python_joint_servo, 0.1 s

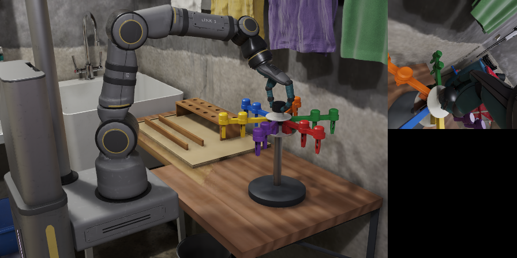R joints 27 2 18 100 -36 64 73, 456 -154 263, -1 1 -100, 33 -94 -1, 25, tips 12 20 104, 17 59 105, 2 56 105. Torso joints 502. Base. Camera -318 -1054 632, 46 82 -34, 86 -50 -3
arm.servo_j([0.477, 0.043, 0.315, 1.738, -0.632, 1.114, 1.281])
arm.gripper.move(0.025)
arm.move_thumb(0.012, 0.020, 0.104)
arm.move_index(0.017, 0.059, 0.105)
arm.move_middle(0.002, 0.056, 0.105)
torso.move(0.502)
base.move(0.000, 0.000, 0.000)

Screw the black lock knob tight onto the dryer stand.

arm.servo_j([0.434, 0.136, 0.331, 1.644, -0.701, 1.301, 1.536])
arm.gripper.move(0.010)
arm.move_thumb(0.020, 0.062, 0.081)
arm.move_index(0.016, 0.028, 0.091)
arm.move_middle(0.004, 0.043, 0.099)
